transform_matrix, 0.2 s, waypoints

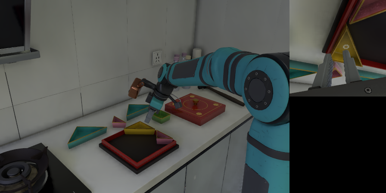R 685 -3 81, 28 29 -91, -82 57 -7, 20. Camera -181 382 587, 85 -36 -39, -39 -92 0
matrix: -0.505 -0.815 0.284 0.685 -0.766 0.575 0.288 -0.003 -0.398 -0.072 -0.915 0.081; gripper: 0.020

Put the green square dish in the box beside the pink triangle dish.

matrix: -0.754 -0.534 0.383 0.724 -0.516 0.842 0.158 -0.061 -0.406 -0.079 -0.910 0.082
